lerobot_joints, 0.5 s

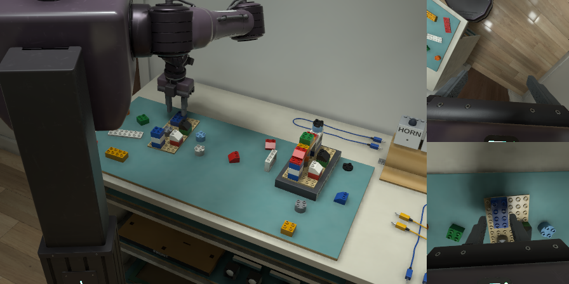R joints 71 42 -98 86 -68 -13 -21, 479 -220 64, 0 0 -100, -44 -90 0, 42. L joints -12 138 20 106 -76 45 126, 433 352 456, 0 0 -100, 0 100 0, 110. Torso joints 834. Base. Camera -922 -262 991, 80 -5 -60, -5 -100 1
{"right_j1.pos": 70.9, "right_j2.pos": 42.4, "right_j3.pos": -97.7, "right_j4.pos": 86.1, "right_j5.pos": -68.2, "right_j6.pos": -12.7, "right_j7.pos": -21.4, "right_grip.pos": 39, "left_j1.pos": -11.7, "left_j2.pos": 138.2, "left_j3.pos": 19.8, "left_j4.pos": 106.1, "left_j5.pos": -75.6, "left_j6.pos": 45.2, "left_j7.pos": 126.0, "left_grip.pos": 100, "t1.pos": 833.8, "forward.pos": 0.0, "left.pos": 0.0, "turn_left.pos": 0.0}

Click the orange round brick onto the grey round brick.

{"right_j1.pos": 73.1, "right_j2.pos": 26.1, "right_j3.pos": -96.3, "right_j4.pos": 75.3, "right_j5.pos": -72.6, "right_j6.pos": -11.2, "right_j7.pos": -21.3, "right_grip.pos": 39, "left_j1.pos": -11.7, "left_j2.pos": 138.2, "left_j3.pos": 19.8, "left_j4.pos": 106.1, "left_j5.pos": -75.6, "left_j6.pos": 45.1, "left_j7.pos": 126.0, "left_grip.pos": 100, "t1.pos": 833.8, "forward.pos": -0.1, "left.pos": 0.0, "turn_left.pos": 0.0}
